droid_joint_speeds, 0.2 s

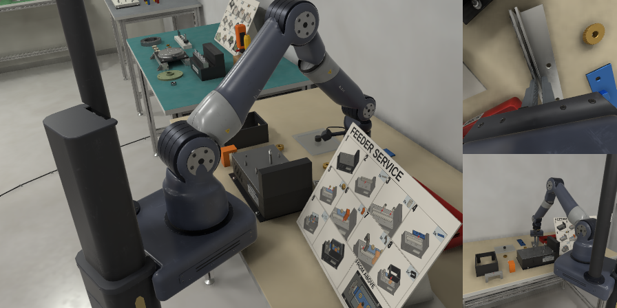R joints 11 57 80 0 43 -154, 546 -95 872, -1 0 -100, 60 80 0, 11. Torso joints 582. Base. Camera -449 -792 1629, 54 69 -48, 75 -66 -10

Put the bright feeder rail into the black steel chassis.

[-0.04, -0.35, 0.07, 0.01, 0.26, 0.26, 1.00, 0.000, 0.000, 0.000, 0.00]
